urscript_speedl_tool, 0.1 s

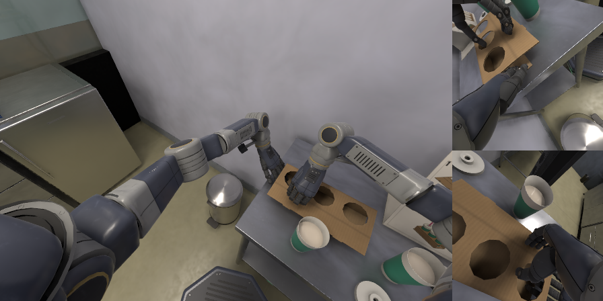R 275 572 289, 15 97 20, -57 25 -78, 54, tips 15 11 125, 20 79 125, 4 82 126, -13 84 122, -27 85 109. L 152 645 427, -14 98 14, -73 -20 65, 33, tips 55 -104 74, 27 -144 96, 5 -159 94, -18 -146 96, -40 -123 85. Base. Camera 649, 0 77 64, 100 0 0

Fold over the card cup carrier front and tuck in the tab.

speedl(in_tool([0.002, 0.032, -0.087, -0.13, 0.03, 0.02]), a=5) # right
rq_move(108) # right
set_thumb([0.000, 0.000, 0.000]) # right
set_index([0.010, 0.034, 0.000]) # right
set_middle([0.000, 0.000, 0.000]) # right
set_ring([0.000, 0.000, 0.000]) # right
set_little([0.000, 0.000, 0.000]) # right
speedl(in_tool([-0.003, -0.008, 0.000, 0.00, 0.00, 0.00]), a=5) # left
rq_move(214) # left
set_thumb([0.000, 0.000, 0.000]) # left
set_index([0.000, 0.000, 0.000]) # left
set_middle([0.000, 0.000, 0.000]) # left
set_ring([0.001, 0.011, 0.005]) # left
set_little([0.000, 0.000, 0.000]) # left
set_base([0.000, 0.000, 0.00])
